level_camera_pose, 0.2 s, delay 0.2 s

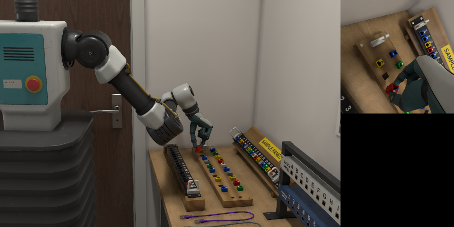R 119 593 1579, -10 96 -26, 86 22 47, 5, tips 15 33 124, 15 62 125, 7 44 65, -10 41 57, -22 41 52. Base. Camera 677, 0 28 96, 100 -1 0
R530648645490596474586522547005t500500500i500500500m500500500r500500500l500500500 B500500500

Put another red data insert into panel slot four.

R523644638496582443528556578000t502512497i502490496m500501498r499501499
